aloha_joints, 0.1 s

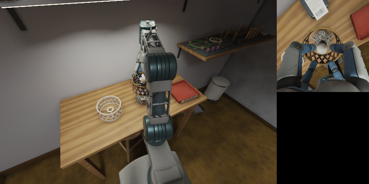R joints 5 4 11 78 11 91 139, 587 -90 265, 0 0 -100, -94 -34 0, 62, tips 0 -40 158, 41 0 158, 0 41 158, -41 0 158. Torso joints 523. Base. Head -18 45. Camera 17 138 698, 67 -22 -71, -31 -95 0
[0.090, 0.078, 0.185, 1.369, 0.188, 1.585, 2.433, 0.39, 0.000, -0.040, 0.158, 0.041, 0.000, 0.158, 0.000, 0.041, 0.158, -0.041, 0.000, 0.158, 0.523, 0.000, 0.000, 0.000, -0.313, 0.785]

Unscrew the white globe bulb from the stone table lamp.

[0.056, 0.168, 0.184, 1.439, -0.044, 1.516, 2.608, 0.33, 0.000, -0.038, 0.157, 0.037, 0.000, 0.157, 0.000, 0.036, 0.157, -0.036, 0.000, 0.157, 0.523, 0.000, 0.000, 0.000, -0.313, 0.785]
